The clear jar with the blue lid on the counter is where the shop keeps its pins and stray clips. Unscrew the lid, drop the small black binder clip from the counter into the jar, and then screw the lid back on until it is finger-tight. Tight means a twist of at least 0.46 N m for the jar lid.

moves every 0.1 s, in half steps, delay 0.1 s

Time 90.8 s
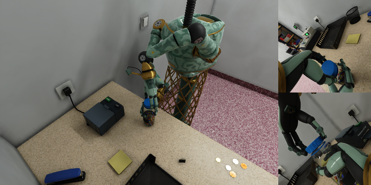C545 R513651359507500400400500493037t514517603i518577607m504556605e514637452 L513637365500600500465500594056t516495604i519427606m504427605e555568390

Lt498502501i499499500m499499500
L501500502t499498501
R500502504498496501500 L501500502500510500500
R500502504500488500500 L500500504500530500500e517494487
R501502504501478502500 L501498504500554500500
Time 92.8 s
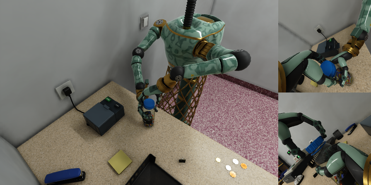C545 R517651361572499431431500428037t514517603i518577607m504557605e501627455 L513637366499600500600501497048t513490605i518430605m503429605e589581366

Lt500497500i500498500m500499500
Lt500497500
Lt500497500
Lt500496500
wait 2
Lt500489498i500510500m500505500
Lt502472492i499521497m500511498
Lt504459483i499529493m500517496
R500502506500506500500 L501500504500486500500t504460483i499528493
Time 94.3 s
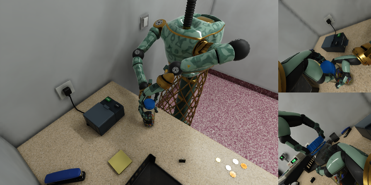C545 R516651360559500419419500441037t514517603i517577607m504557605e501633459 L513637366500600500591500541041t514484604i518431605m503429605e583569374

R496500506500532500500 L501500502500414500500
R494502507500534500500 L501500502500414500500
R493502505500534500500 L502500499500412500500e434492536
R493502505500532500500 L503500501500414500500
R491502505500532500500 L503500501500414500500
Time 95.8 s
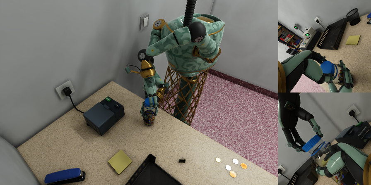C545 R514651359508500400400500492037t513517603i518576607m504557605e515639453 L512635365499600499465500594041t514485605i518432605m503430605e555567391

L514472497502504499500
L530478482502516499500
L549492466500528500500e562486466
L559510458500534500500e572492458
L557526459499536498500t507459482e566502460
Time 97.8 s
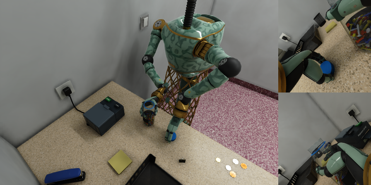C545 R513651359508500400400500492037t513517603i518576607m504557605e514639453 L538675346500600500546500589043t513486605i518432605m503430605e583588363

Lt500502499i500497500m500497500
Lt500503499i500496500m500496500
Lt500512499i500491500m500491500
Lt500509500i500494500m500494500
Lt500505500i500499500m501499500
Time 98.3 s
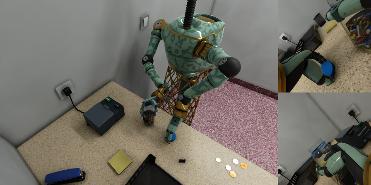C545 R513651359508500400400500492037t513517603i518576607m504557605e514639453 L537675346500600500547500588059t513495604i518423605m503422605e583587363

Lt500500501i500503500m501504500
Lm500505500
Lt500499500
Lt500499500
hold
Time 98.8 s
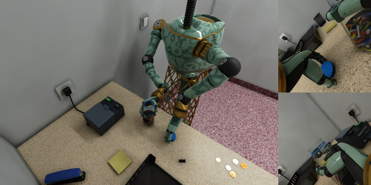C545 R513651359508500400400500492037t513517603i518576607m504557605e514639453 L537675346500600500547500588058t513496605i518425605m503426605e583587363

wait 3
L501500502
L498500501
L498500501
hold
hold
L501482502
L502466499
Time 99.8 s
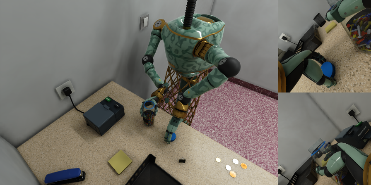C545 R513651359508500400400500492037t513517603i518576607m504557605e514639453 L537674346500600500547500588058t513496605i518425605m503426605e583586364

L505464490500496500500t501490500i500506500m500503500
L509468477500490500500t500497500i500503500
L514474463500484500500t500498500m500501500
L516480453500480500500t500487498i499509499m500506499
L517484450498480501500t500498500i500503500m500503500
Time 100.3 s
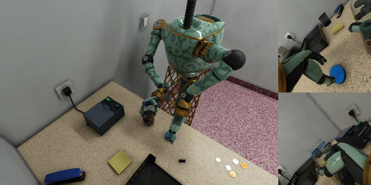C545 R513651360508500400400500492037t513517603i518576607m504557605e514639453 L539666339500600501538500592050t513491605i518429605m503428605e585580366

L516486453497480499500t500496500i500505500m500505500
L516488458499480498500i500502500m500505500e482492505
L517490459500480500500t500492499i500505500m500502500e482496503
L518494457498476501500t500498500i500503500m500503500
L518498452498474501500t500495500i500504500m500503500
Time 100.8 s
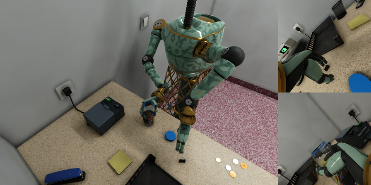C545 R513651359508500400400500492037t513517603i518576607m504557605e514639453 L544663325499600500519500598034t513482604i518437605m503435605e583579367

L518502457499476498500t501483496i500512498m500508499
L514504469499482498500t499500500i500501500m500502500
L506502487498490501500t501486497i500510498m500506499
L502500499498496501500t500508502i500496501m500500501
hold
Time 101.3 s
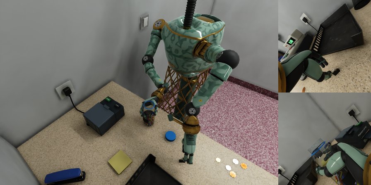C545 R513651359508500400400500492037t513517603i518576607m504557605e514639453 L547663316500600500503500600015t513472603i518446604m503441605e580581366

hold
hold
hold
L501514504
L501530504
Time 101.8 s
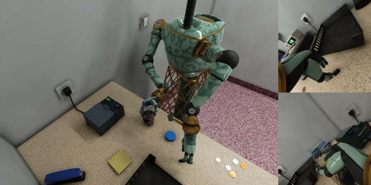C545 R513651359508500400400500492037t513517603i518576607m504557605e514639453 L547664316500600500502500600028t513481605i518441605m503440606e579582366

L501534502
L501532502
L501528504
L500522506
L500512506
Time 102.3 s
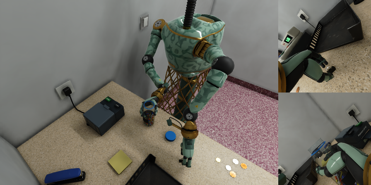C545 R513651359508500400400500492037t513517603i518576607m504557605e514639453 L547672316500600500503500600028t513481605i518441605m503440606e576588364

hold
hold
Lt500494500i500504500m500505500
Lt500493500i500505500m500506500
Li500505500m500506500
Lt500495500i500505500m500506500
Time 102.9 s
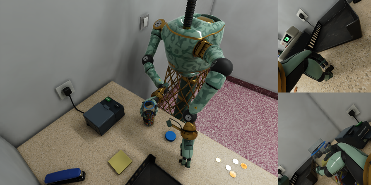C545 R513651359508500400400500492037t513517603i518576607m504557605e514639453 L547673316500600500503500600018t513476605i518444605m503445606e576588364

Lt500495500i500505500m500506500
Lt500495500i500505500m500506500
Lt499495500i500505500m500506500
Lt499495500i500505500m500506500
Lt500495500i500506500m500506499
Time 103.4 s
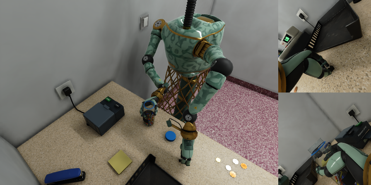C545 R513651359508500400400500492037t513517603i518576607m504557605e514639453 L547673316500600500503500600004t513469605i518451606m503453606e576588364

Lt500499500i500506500m500501499
L501500504t500494498i500503499m501503498
Lt501487495i499506497m501505498
Lt502481492i499509495m501507497
Lt502481492m500508496
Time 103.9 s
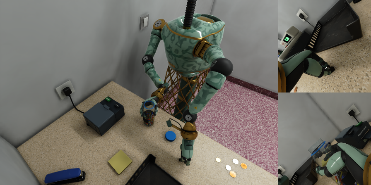C545 R513651359508500400400500492037t513517603i518576607m504557605e514639453 L547673316500600500503500600000t513468605i517457606m504455606e576588364

hold
Lt501484494
hold
Lt500490496i500506497m501507496
Lm501507497
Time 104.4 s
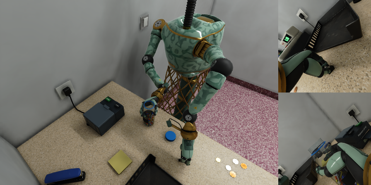C545 R513651359508500400400500492037t513517603i518576607m504557605e514639453 L547673316500600500503500600000t513466604i518455605m503455606e576588364

L501496504
L501480504i499506498m501506497
L500462506
L490440519
L481424533
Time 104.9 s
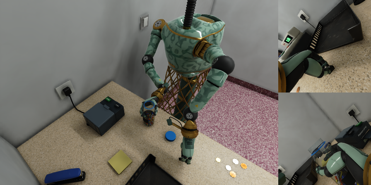C545 R513651359508500400400500492037t513517603i518576607m504557605e514639453 L546668316500600500503500600000t513467604i518455605m503455606e578582366

L468422551t499488496m501507496
L460426564t500487495i499507497e498454529
L457430568t500485494i499508496m501508496
L457432568i500509496
L457432566
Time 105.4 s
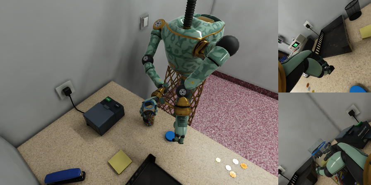C545 R513651360508500400400500492037t513517603i518576607m504557605e514639453 L536647331500600499502501600000t513466604i517455605m504455606e577568376

L455432567m500509496
L452436572
L451444574e478482532
L446460578e469490531
L445478581e457494534
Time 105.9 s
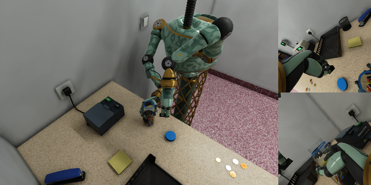C545 R513651360508500400400500492037t513517603i518576607m504557605e515639453 L523629350500600499502501600000t514466604i519455605m504455606e572560387

L452496572
L464508557
Rt500533489 L479516534
L491522516t499487495i499506497
R501502502 L498524507t499490496i499505498m500508495
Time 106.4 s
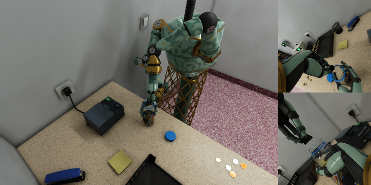C545 R513651360508500400400500492037t513517603i518576607m504557605e515639453 L513630365500600499502501600000t514466604i519455605m504455606e563560393

L501522502
Lm500508496
L499504503
hold
hold
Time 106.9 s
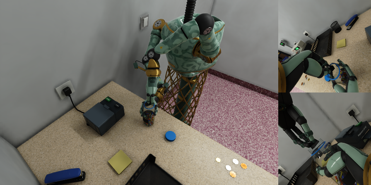C545 R513651359508500400400500492037t513517603i518576607m504557605e515639453 L513634365500600500503500600000t513467604i518455605m503455606e562561393

Lt499492497i499504498m500506497
Lt500497499i500501499m500502499
Lt500501500i500499500m500499500
Lt500502500i500498500m500498500
Lt500503500i500497500m500497500
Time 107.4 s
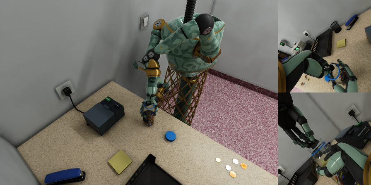C545 R513651359508500400400500492037t513517603i518576607m504557605e515639453 L513634365500600500503500600002t514469604i518454605m503453606e562561393

Lt500504500i500496500m500496500
Lt499506500i500495500m500493499
Lt499504500i500496501m500495499
hold
hold
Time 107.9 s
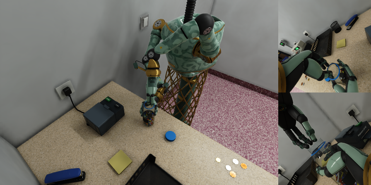C545 R513651359508500400400500492037t513517603i518576607m504557605e515639453 L513634365500600500503500600014t513474604i518448605m503447605e562561393

Li500499500
hold
hold
hold
hold
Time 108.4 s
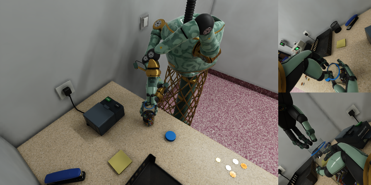C545 R513651359508500400400500492037t513517603i518576607m504557605e515639453 L513634365500600500503500600015t513474604i518447605m503446605e562561393

Rt502533490
hold
hold
hold
hold
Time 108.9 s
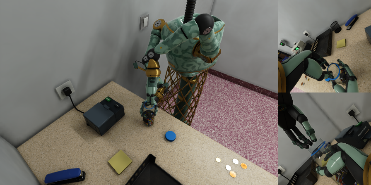C545 R513651359508500400400500492037t513517603i518576607m504557605e515639453 L513634365500600500503500600015t513474604i518447605m503446605e562561393

hold
hold
hold
hold
hold
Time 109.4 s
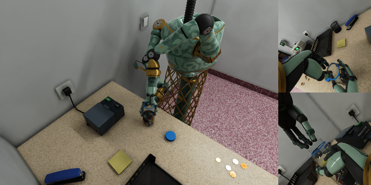C545 R513651359508500400400500492037t513517603i518576607m504557605e515639453 L513634365500600500503500600015t513474604i518447605m503446605e562561393

hold
hold
L503484501t500502500i500498500m500498500
L509470496500502500500t500505500i500496500m500496500
L532476477500510500500t500507500i500493500m500493500e540492476
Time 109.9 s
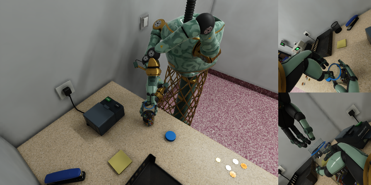C545 R513651359508500400400500492037t513517603i518576607m504557605e515639453 L514631364500600500503500600018t513476604i518445605m503445605e564560393

L554492456500518500500t500504500i500496500m500497500e560496462
L564516448500522500500t500509500i500491500m500491500e563502459
L564538450500522500500t500503500i500497500m500497500e553512460
L553558458499524498500t500510500i500490500m500490500e536520460
L541574467497526499500t500503500i500498500m500498500e520530458
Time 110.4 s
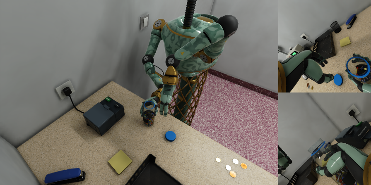C545 R513651359508500400400500492037t513517603i518576607m504557605e515639453 L529637351500600500523500597037t512485604i518436606m503436605e580561383

L533582475498526501500t500510500i500491500m500491500e512540453
L531584480500524500500t500503500i500498500m500498500e512550448
L526582484499520498500t500509500i500491500m500491500e512558448
L520576486498516501500t500503500i500497500m500497500e511560455
L512556493498512501500t500507500i499494500m500494500e505548468
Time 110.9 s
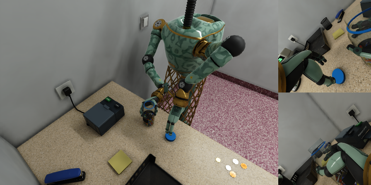C545 R513651359508500400400500492037t513517603i518576607m504557605e515639453 L537660345500600500543500590056t512495605i518426606m503426606e584575370

L504536500e501534480
L499518503500502500500
L499504503500502500500
hold
hold
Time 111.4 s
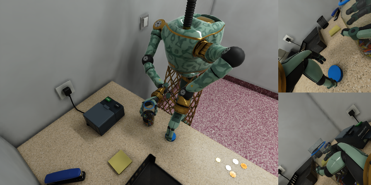C545 R513651359508500400400500492037t513517603i518576607m504557605e514639453 L537665344500600500546500589063t512499605i517423606m503423605e584579367

hold
hold
hold
hold
hold
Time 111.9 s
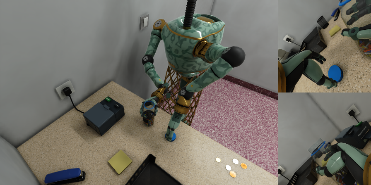C545 R513651359508500400400500492037t513517603i518576607m504557605e514639453 L537665344500600500546500589064t512499605i517423606m503423605e584579367

hold
L503514503
L506530504
L506534504
L503532503
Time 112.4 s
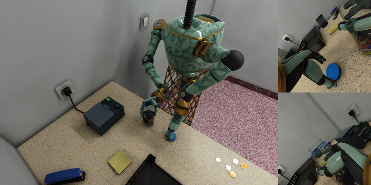C545 R513651359508500400400500492037t513517603i518576607m504557605e514639453 L538670345500600500546500589064t512499605i517423606m503423605e584583365

L501528504
L501522504
L501512502
hold
L501500504
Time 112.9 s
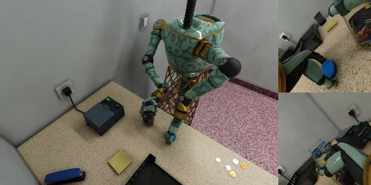C545 R513651359508500400400500492037t513517603i518576607m504557605e514639453 L538675345500600500546500589064t512499605i517423606m503423605e583588363

Lt500496500i500502500m501504500
Li500503500m501505500
Lt500495500m500505500
Lt500496500i500503500m500505500
Lt500496500i500503500m500505500
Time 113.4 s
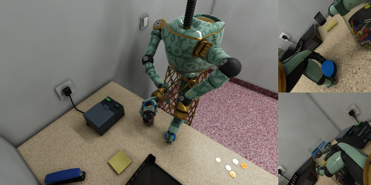C545 R513651359508500400400500492037t513517603i518576607m504557605e514639453 L538675345500600500546500589054t512494605i517426606m503429606e583588363

Lt500496500m500505500
Lt500496500i501503500m500505500
Lt500496500i501503500m500505500
Lt500501500i500504500m500500499
Li500504500
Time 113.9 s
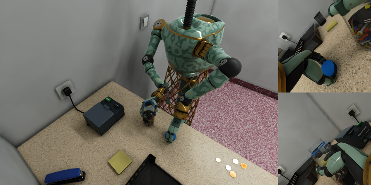C545 R513651359508500400400500492037t513517603i518576607m504557605e514639453 L538675345500600500546500589047t513492605i518430606m503433606e583588363

Li500504500
Lt501492500i500504500m500503500
Lt502474496i499514498m500508499
Lt504459488i499524494m500513497
Lt504457485i499528492m500515496
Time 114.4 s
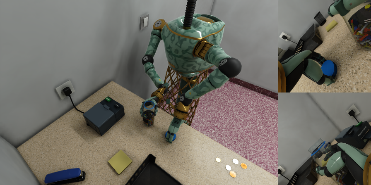C545 R513651359508500400400500492037t513517603i518576607m504557605e514639453 L538675345500600500546500589043t513489605i518432606m503434605e583588363

Lt504457483i499531490m501518495
hold
Lt504457483
hold
hold
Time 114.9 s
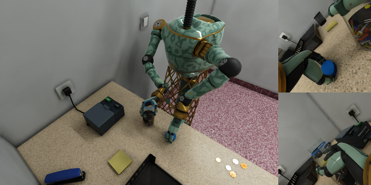C545 R513651359508500400400500492037t513517603i518576607m504557605e514639453 L538675345500600500546500589042t513489605i518433605m503435605e583588363

hold
L501484502500498500500
L499464503500494500500
L496444506500488500500
L493430509500484500500e490442530
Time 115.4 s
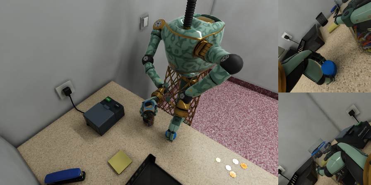C545 R513651359508500400400500492037t513517603i518576607m504557605e514639453 L538668345500600500542500591042t513489605i518433605m503435605e584582366

L484420515500476500500e480434538
L479416519499470498500
L476414522497468499500
L474416523498466501500
L475422525500466500500
